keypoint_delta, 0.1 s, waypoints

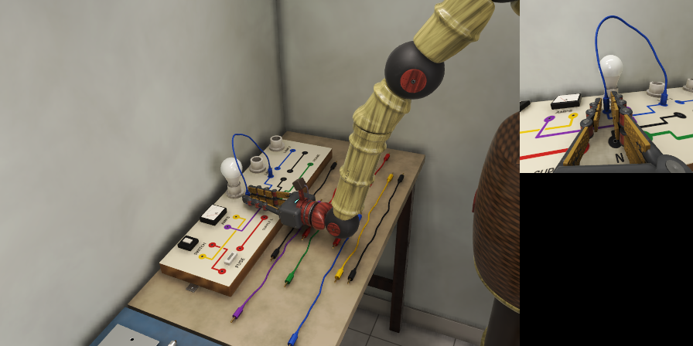R -95 818 1124, -80 10 59, 60 0 80, 19. Base. Camera 878, -5 55 83, 100 9 0

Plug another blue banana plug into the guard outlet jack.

R496484504498512495503513502 B500500500
